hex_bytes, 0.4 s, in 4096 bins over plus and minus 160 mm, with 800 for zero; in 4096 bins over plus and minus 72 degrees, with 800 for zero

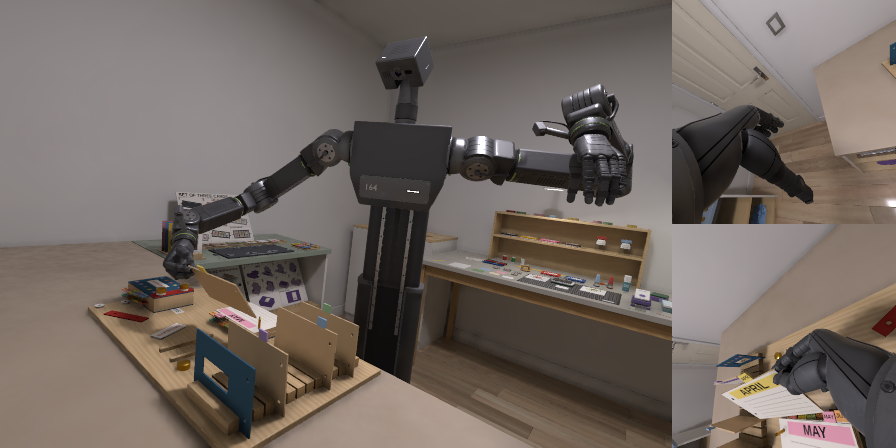R -317 235 798, 80 14 -58, -53 62 -58, 0, tips 12 35 104, 20 43 106, 5 44 104, -9 36 47, -18 35 43. L 428 -19 609, 0 100 0, 29 0 96, 81, tips 13 10 103, 18 -89 104, 3 -90 105, -11 -90 102, -24 -88 86. Base. Camera 400, 1 12 99, 99 -10 0

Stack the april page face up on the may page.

5CA7307D282C7DEA6CFFF800800800800800800800800800800800800800800800800800800800800800000800800800800800800800800800800800800800800800800800800
